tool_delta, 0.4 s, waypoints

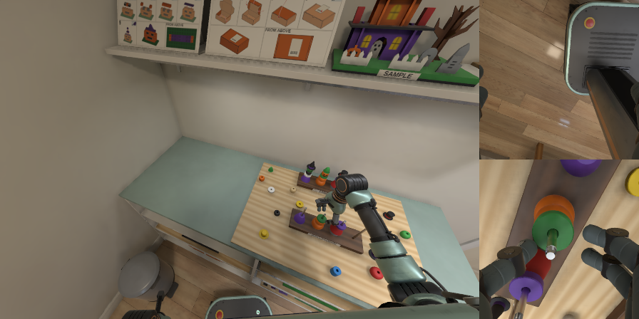R 381 684 325, 0 100 0, -8 0 100, 40, tips 0 -29 145, 12 29 147, -12 28 146. L -254 808 -21, 0 100 0, 100 0 4, 126, tips 0 75 145, 12 -74 147, -12 -74 147. Base. Camera 1614, 0 71 70, 100 0 0

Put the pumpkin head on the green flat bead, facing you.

R410529485500500553517t500491500i500508500m500509500 L501500500 B500500500
